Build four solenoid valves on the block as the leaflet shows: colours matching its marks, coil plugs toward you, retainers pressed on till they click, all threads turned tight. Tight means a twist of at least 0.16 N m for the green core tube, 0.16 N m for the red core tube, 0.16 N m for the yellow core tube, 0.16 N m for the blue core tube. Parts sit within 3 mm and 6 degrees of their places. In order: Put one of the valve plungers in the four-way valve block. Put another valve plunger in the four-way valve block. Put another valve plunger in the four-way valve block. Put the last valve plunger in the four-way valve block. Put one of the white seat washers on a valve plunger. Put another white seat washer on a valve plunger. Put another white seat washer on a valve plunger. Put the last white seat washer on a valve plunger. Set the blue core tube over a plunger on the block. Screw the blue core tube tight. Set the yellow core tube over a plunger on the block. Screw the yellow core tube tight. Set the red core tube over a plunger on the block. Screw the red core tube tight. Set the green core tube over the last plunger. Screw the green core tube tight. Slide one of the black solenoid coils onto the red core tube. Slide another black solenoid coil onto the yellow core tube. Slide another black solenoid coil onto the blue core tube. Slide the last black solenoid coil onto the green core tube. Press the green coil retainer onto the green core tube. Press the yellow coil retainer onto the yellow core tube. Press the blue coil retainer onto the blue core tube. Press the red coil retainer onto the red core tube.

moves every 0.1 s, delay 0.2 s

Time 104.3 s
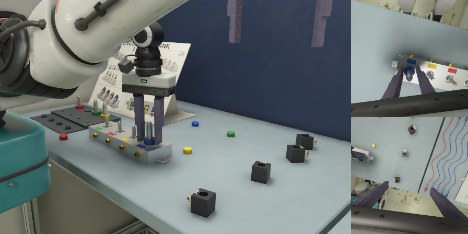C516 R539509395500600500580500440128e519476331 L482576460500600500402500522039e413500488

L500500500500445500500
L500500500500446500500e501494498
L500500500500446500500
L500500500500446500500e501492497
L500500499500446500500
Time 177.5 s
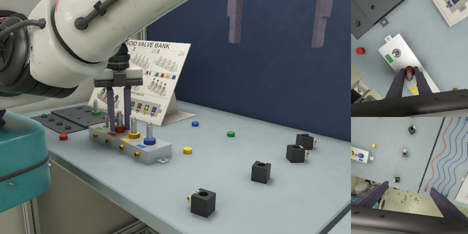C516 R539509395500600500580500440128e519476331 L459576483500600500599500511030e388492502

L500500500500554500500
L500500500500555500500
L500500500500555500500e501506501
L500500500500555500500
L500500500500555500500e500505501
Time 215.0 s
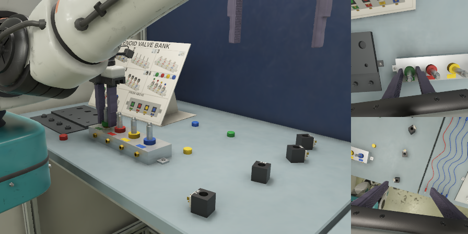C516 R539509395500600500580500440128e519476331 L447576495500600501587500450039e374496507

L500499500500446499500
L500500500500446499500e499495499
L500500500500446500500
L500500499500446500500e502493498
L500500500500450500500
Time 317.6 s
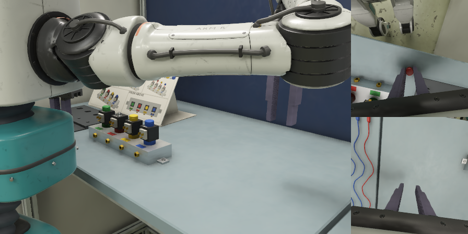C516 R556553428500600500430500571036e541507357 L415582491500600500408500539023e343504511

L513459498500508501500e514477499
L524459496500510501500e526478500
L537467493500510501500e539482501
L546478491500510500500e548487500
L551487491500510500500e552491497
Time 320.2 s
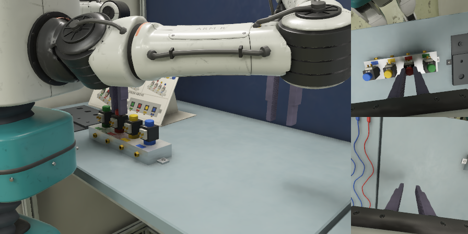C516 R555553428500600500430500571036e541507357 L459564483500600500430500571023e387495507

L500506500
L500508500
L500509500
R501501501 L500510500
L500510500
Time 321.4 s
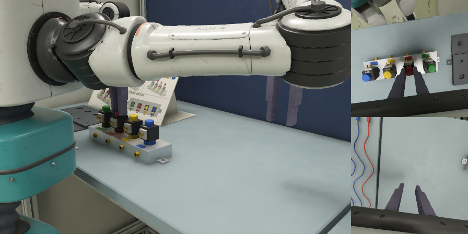C516 R556553428500600500430500571036e541507357 L459564483500600500430500572023e388496507

hold
L501498500
L500499500500500500513
hold
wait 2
L500501500
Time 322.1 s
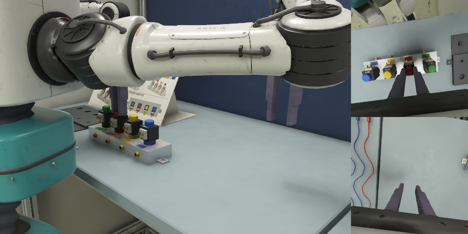C516 R556552428500600500430500571036e541507357 L459564483500600500430500572029e387496507

hold
hold
hold
L500488499e499490498
L498476500500500500540
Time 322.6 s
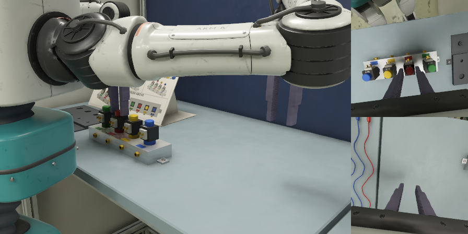C516 R556553428500600500430500571036e541507357 L459564483500600500430500571036e387496507

L490470503500500500540
L479470507500500500540
L467471510500500500540
L459472513500500501540e460487506
L454474514500500501540e456489505
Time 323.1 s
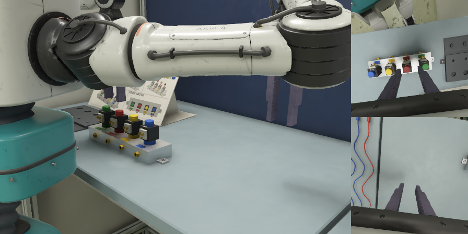C516 R556553428500600500430500571036e541507357 L453551485501600500430500571072e378489508

L455477513500500501528e455494504
L465489510e466498502
L478502507
L490505503
hold
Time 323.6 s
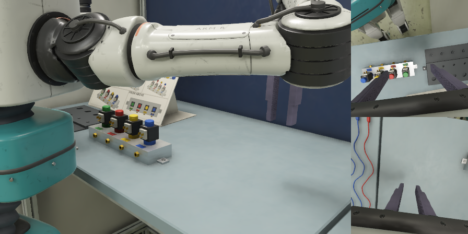C516 R555552428500600500430500571036e541507357 L431541491501600501430500571128e358486509

hold
hold
hold
hold
hold
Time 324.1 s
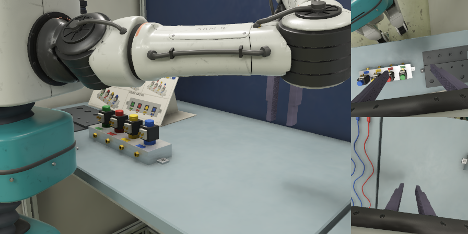C516 R556553428500600500430500571036e541507357 L430542492500600500430500571128e358486509

hold
hold
hold
hold
hold
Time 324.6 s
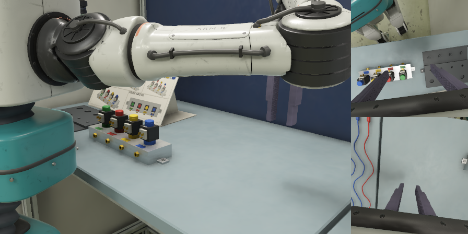C516 R556553428500600500430500571036e541507357 L430542492500600500430500571128e358486509

hold
hold
hold
hold
hold
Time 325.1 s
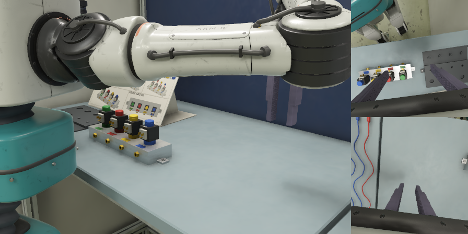C516 R556553428500600500430500571036e541507357 L430542492500600500430500571128e358486509

done
